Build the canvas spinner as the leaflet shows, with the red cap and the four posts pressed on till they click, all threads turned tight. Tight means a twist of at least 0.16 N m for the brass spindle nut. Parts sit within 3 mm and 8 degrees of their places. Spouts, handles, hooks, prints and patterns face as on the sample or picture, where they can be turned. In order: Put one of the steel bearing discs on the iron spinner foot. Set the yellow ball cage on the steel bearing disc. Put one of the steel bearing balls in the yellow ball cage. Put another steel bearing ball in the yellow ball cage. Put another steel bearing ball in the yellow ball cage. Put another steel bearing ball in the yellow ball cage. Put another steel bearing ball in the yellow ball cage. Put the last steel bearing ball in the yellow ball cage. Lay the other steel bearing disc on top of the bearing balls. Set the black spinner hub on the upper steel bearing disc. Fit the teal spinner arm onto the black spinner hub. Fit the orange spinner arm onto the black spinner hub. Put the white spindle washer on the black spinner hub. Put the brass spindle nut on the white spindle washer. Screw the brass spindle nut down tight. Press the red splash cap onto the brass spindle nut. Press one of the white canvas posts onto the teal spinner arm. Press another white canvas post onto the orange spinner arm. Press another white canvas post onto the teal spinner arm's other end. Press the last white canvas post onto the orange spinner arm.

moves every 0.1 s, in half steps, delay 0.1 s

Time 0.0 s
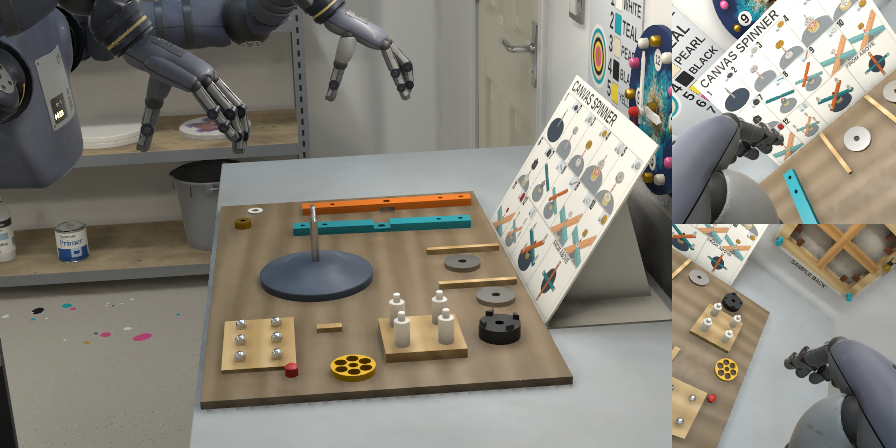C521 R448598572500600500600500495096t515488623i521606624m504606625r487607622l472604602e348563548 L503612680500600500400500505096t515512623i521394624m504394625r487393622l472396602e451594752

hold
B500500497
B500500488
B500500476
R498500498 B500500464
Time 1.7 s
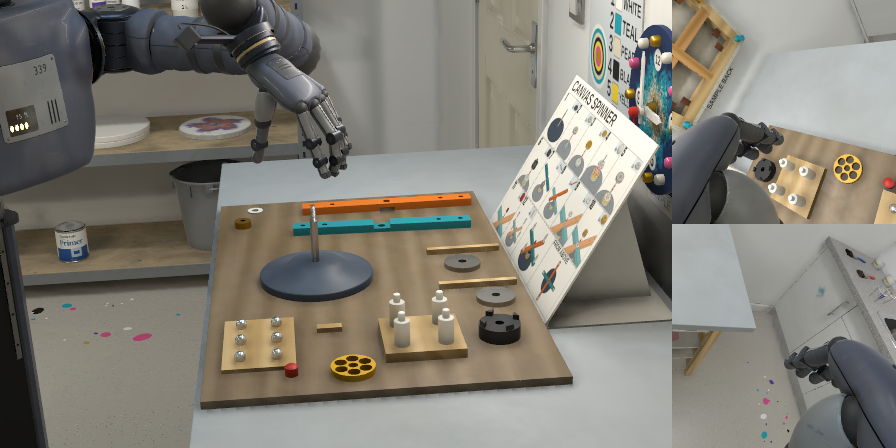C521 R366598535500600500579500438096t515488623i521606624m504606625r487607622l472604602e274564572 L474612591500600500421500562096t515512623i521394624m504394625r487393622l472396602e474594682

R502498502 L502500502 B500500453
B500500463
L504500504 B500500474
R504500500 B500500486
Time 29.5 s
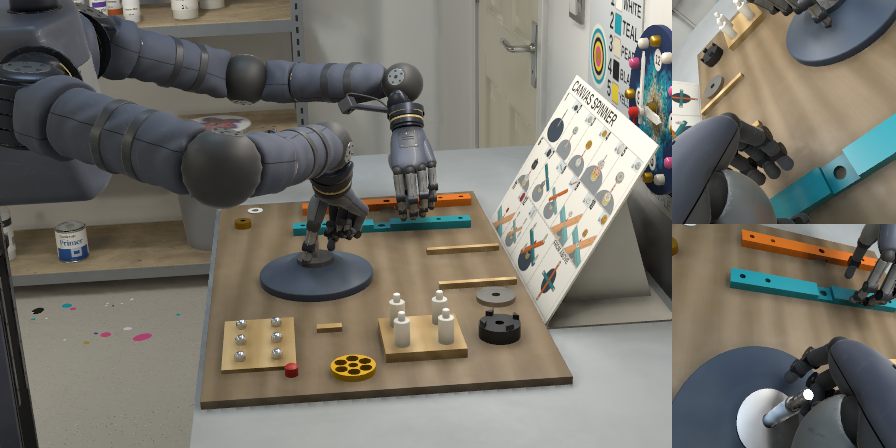C521 R482668655473596498542513590046t515505624i515590625m507544572r490541562l478540557e458603561 L518670706504600500498500600040t515481624i521426626m504426625r488425622l473423609e447623760

Rr500500502
Rr500500502l501500501
R500496500
R501482492r500500502
R504468477500498500500t500499500i500501500
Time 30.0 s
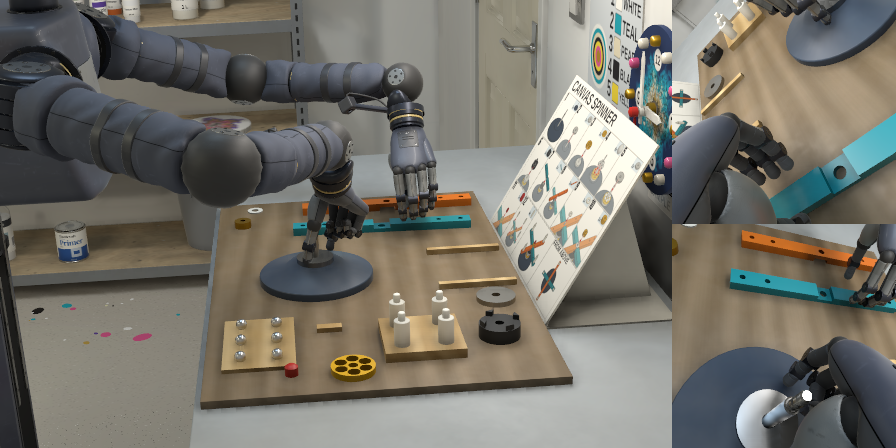C521 R482667655473596498542513590044t515506624i515587625m507544574r490541565l479540559e458603561 L518670706504600500498500600040t515481624i521426626m504426625r488425622l473423609e447623760

R507468447502492498500
R511478416503484494500e456490442
R514490400505480491500e447496439
R515498396503480492500e446500443
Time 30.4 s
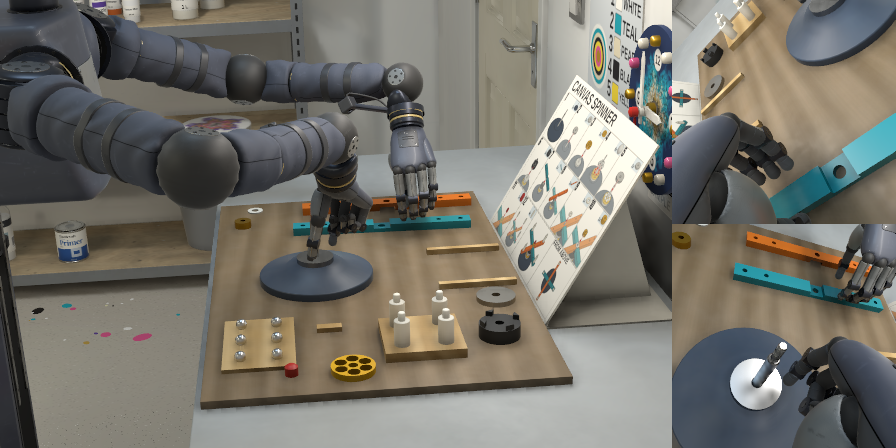C521 R484662642476597498535510593045t515506624i515588625m507544574r490541566l479540559e452600553 L518670706504600500498500600040t515481624i521426626m504426625r488425622l473423609e447623760

R515502396503480494500e446500449
R516502398503480494500
R516502398503478492500
R513502396503478490500
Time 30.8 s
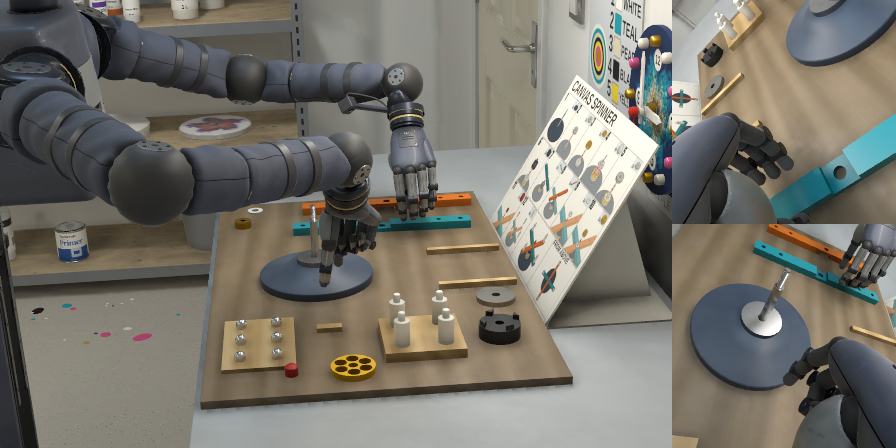C521 R488662619482598498522506597045t515506624i515588625m507544574r490541566l479540559e440601541 L518670706504600500498500600040t515481624i521426626m504426625r488425622l473423609e447624760

R513502396503480492500
R515502396503480492500
R516502398503478492500e474496485
R516506398503478492500e483496490
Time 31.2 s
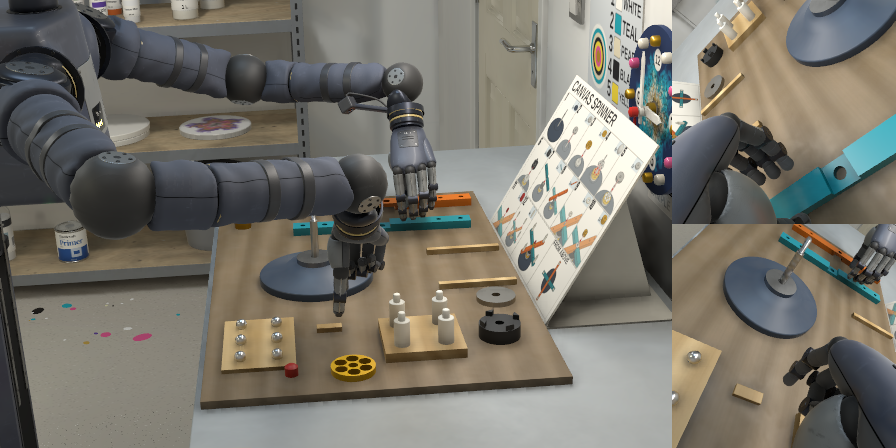C521 R491662596489599499506502600045t515505624i515588625m507544574r490541566l479540559e431601535 L518670706504600500498500600040t515481624i521426626m504426625r488425622l473423609e447624760

R514516406503480492500e491502495
R512528418503484494500e496508498
R509534447502490496500
R503534476
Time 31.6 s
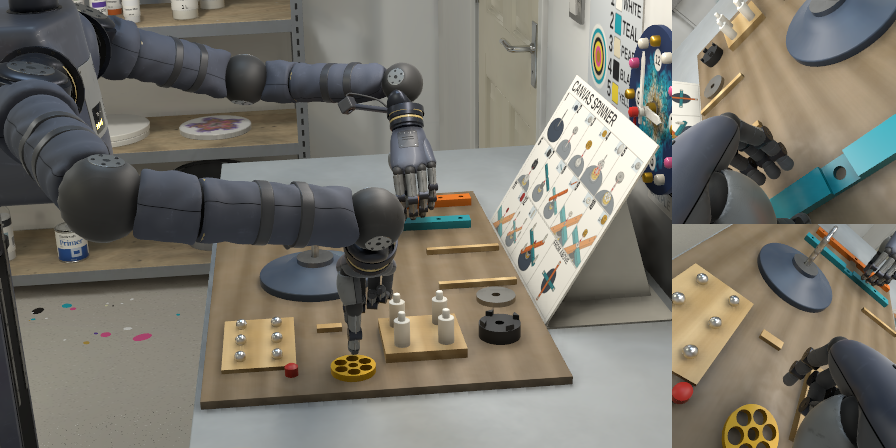C521 R494667577495600501493498600045t515505624i515588625m507544574r490541566l479540559e428602533 L518670706504600500498500600040t515481624i521426626m504426625r488425622l473423609e447624760

R501522494
hold
hold
hold
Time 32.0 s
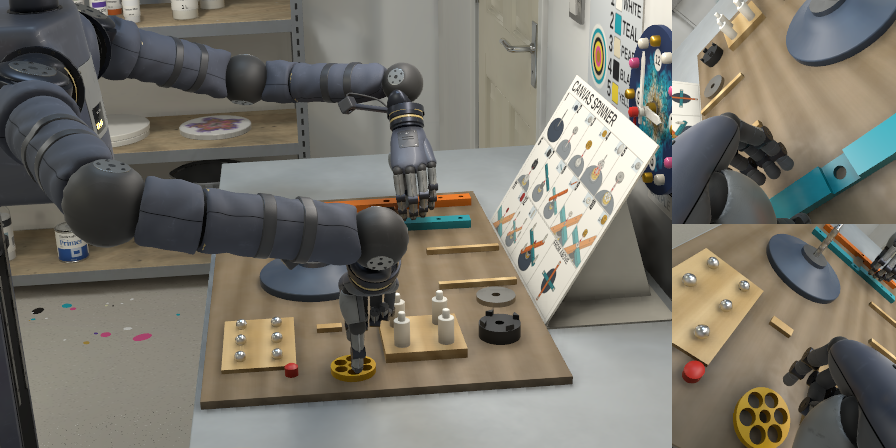C521 R494670575495600501492499600045t515505624i515588625m507544574r490541566l479540559e429603534 L518670706504600500498500600040t515481624i521426626m504426625r488425622l473423609e447624760

R498516504
R497530508
R497530506
R498522502
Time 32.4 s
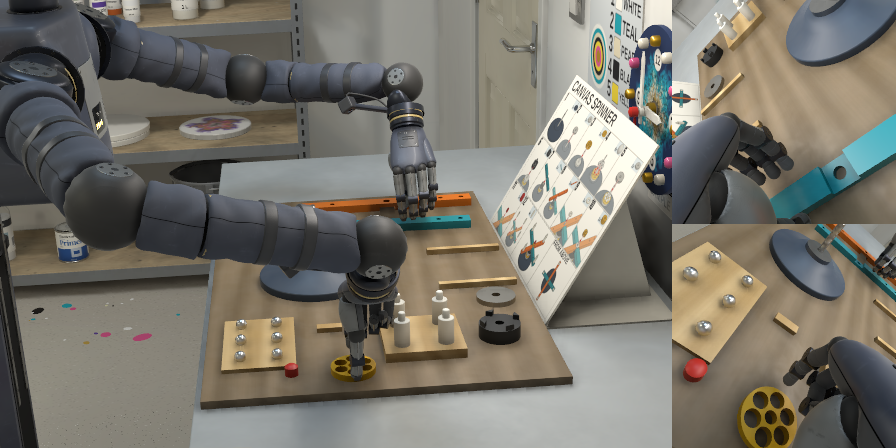C521 R494674576495600501492499600045t515505624i515588625m507544574r490541566l479540559e429604534 L518670706504600500498500600040t515481624i521426626m504426625r488425622l473423609e447624760

R500512500
hold
R500502500t500504500i500495500
Rt500505500i500494500
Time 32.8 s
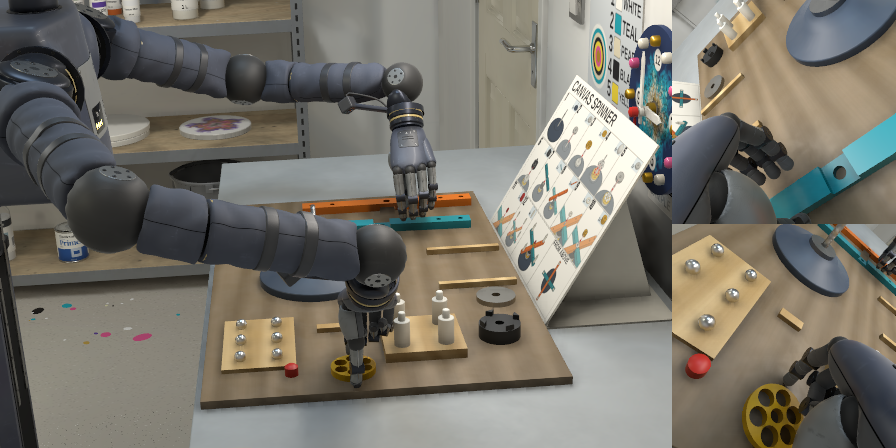C521 R494677576495600501493499600045t515505624i515588625m507544574r490541566l479540559e429605535 L518670706504600500498500600040t515481624i521426626m504426625r488425622l473423609e447624760

Ri500494500
Rt500505500i500495500
Rt500505500i500495500
Rt500506500i500495500
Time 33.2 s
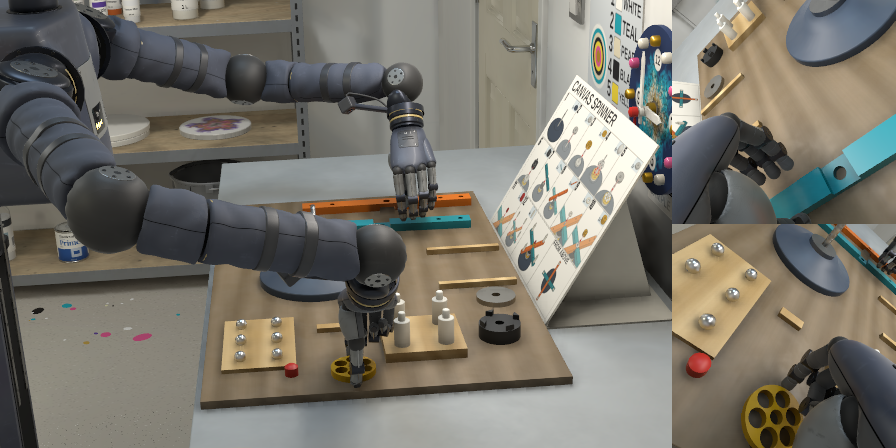C521 R494677576495600500493499600040t515507624i515581625m507544574r490541566l479540559e429605535 L518670706504600500498500600040t515481624i521426626m504426625r488425622l473423609e447624760

Rt500501500i500499500
Rt500505500i500496500r500500499
Rt500510500i500491499m500500497r500500497l500500498
Rt500513500i501488499
Rm500500497r500500497l501500497
Rt500514499i501489499m500500497r500500497
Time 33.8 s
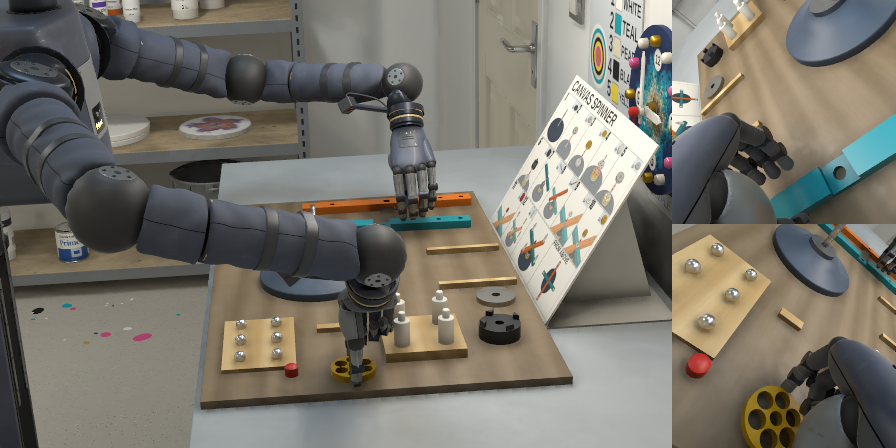C521 R494677576495600500493499600037t515509624i515578625m507544571r490541563l478540557e429605535 L518670706504600500498500600040t515481624i521426626m504426625r488425622l473423609e447624760

Rm500500497l501501498
Rm500500497r500500497l500500498
Rm500500497l500500498
hold
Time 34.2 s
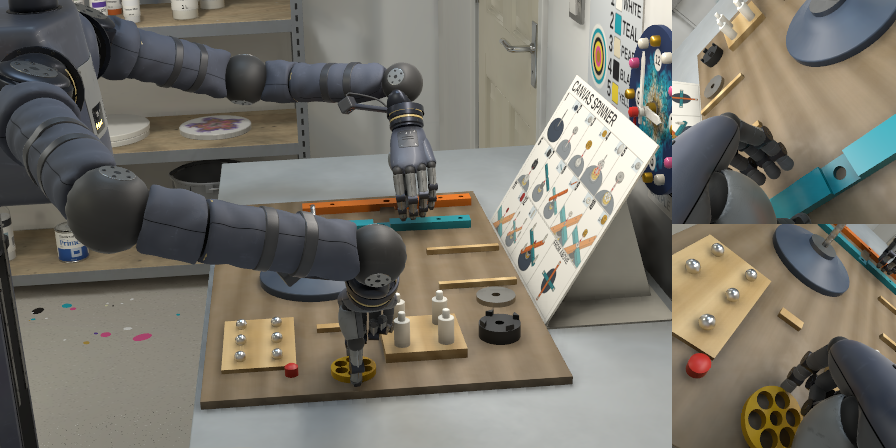C521 R494677576495600500493499600037t515509624i515579625m507544568r490540560l479540555e429605535 L518670706504600500498500600040t515481624i521426626m504426625r488425622l473423609e447624760

R500498502m500500497r500501497l500501498
R500492502
R500478504
R499462510500498500500t501513499i501488498m500501498r500501499l500501498
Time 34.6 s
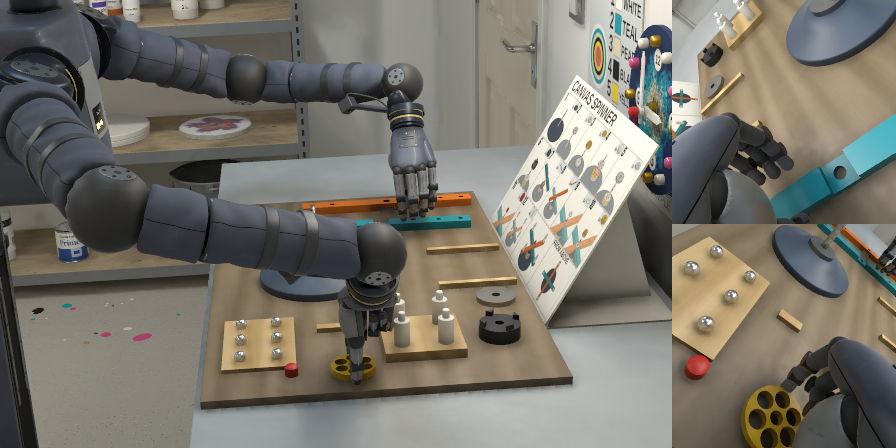C521 R494675576495600501492499600037t515509624i515579625m507544564r490541557l478541552e429605535 L518670706504600500498500600040t515481624i521426626m504426625r488425622l473423609e447624760

R493448533500492500500
R488444560500486500500
R486448582500482500500r499501499e521482510
R484456596500480500500
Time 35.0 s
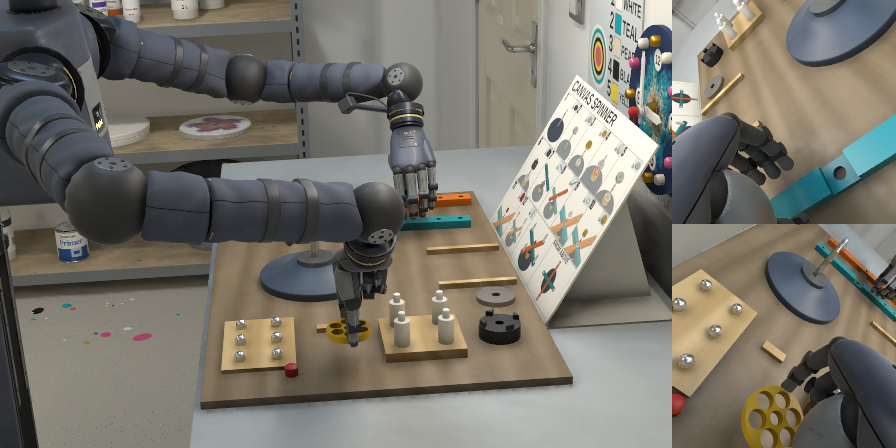C521 R492665586495600500485499599037t515509624i515579625m507545563r490542557l478542551e430603534 L518670706504600501498500600040t515481624i521426626m504426625r488425622l473423609e447624760

R483462602500480500500
R481466603500480500500
R483466602500480500500
R483466602500480502500e553490541
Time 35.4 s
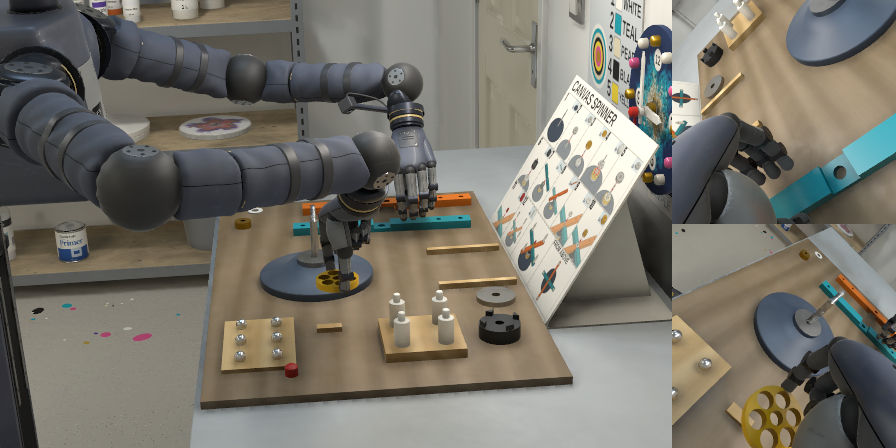C521 R488656608496600499470500595037t515509624i515579625m507545563r489543556l478542551e437601539 L518670706504600501498500600040t515481624i521426626m504426625r488425622l473423609e447624760

R483466602502480502500e553488545
R481466603502480500500e554490551
R481466605500478500500e557494560
R483468602500478500500e557494568
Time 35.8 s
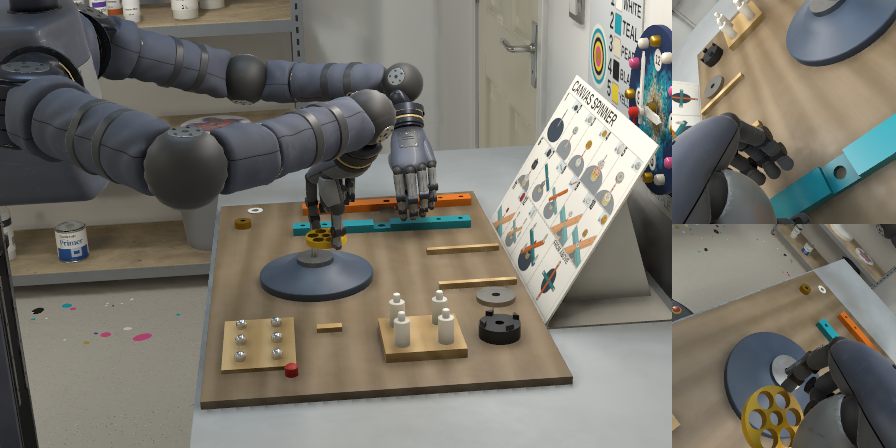C521 R484649630495600498456499590037t515509624i515579625m507545563r489543556l478542551e449599549 L518670706504600501498500600040t515481624i521426626m504426625r488425622l473423609e447623760

R484472598502480500500e551492569
R483480592502484500500e545490568
R489496568500490500500
R492510539
